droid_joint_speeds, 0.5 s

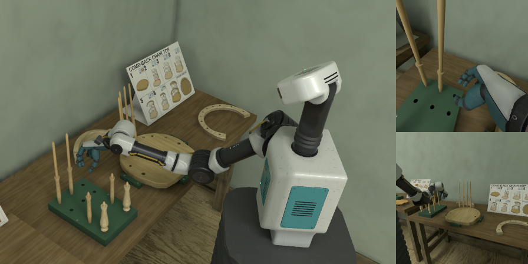R joints 36 15 68 11 -60 35, 657 -354 137, 22 30 -93, 83 -55 2, 31, tips 15 23 124, 24 70 125, 6 70 125, -10 40 66, -21 39 60. Torso joints 348. Base. Camera 348 838 1244, -6 -80 -60, -99 -1 12

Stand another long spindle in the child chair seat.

[0.13, -0.06, -0.19, -0.02, 0.07, -0.07, 0.67, 0.000, 0.000, 0.000, 0.000, 0.000, 0.000, 0.000, 0.000, 0.000, 0.000, 0.000, 0.000, 0.000, 0.000, 0.000, 0.000, 0.000, 0.000, 0.000]
